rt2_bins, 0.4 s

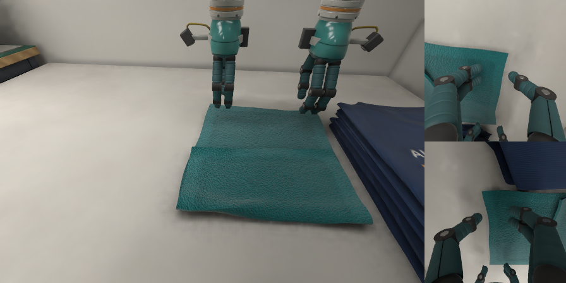R 582 -154 844, 1 1 -100, -100 0 -1, 45, tips 0 -32 146, 12 31 146, -12 31 146. L 590 23 842, 0 -1 -100, 100 1 0, 45, tips 0 32 146, 12 -30 147, -12 -31 147. Base. Head 6 40. Camera 192 8 1039, 76 8 -64, 10 -99 0

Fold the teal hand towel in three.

0 127 128 117 128 135 128 162 128 128 128 128 128 128 128 128 128 127 128 118 128 135 128 163 128 128 128 128 128 128 128 128 128 128 128 128 128 128
